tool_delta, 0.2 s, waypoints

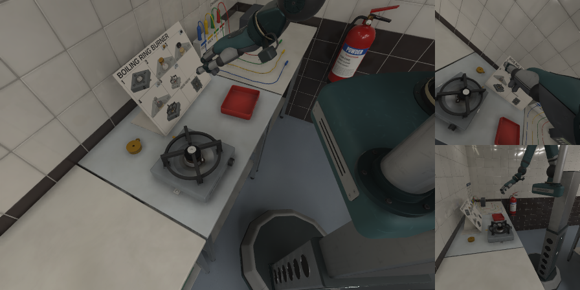R 16 339 442, -5 100 3, -86 -5 51, 0, tips 64 96 80, 23 81 105, 5 84 111. Base. Camera 705, -2 81 58, 100 3 0

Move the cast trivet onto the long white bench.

R500500506500500501500t501501499i500500500m500500500 B500500500
